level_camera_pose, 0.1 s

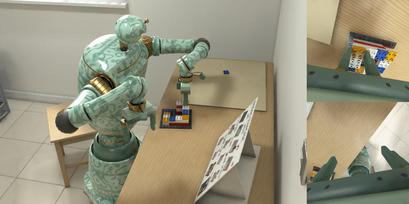R -98 910 1152, 1 100 0, -85 1 -53, 110. L 114 1063 1589, 0 100 -1, -9 -1 -100, 31. Base. Camera 1144, -3 56 83, 100 5 0
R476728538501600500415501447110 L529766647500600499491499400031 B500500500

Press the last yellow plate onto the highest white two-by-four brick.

L529768647500600499491499400020
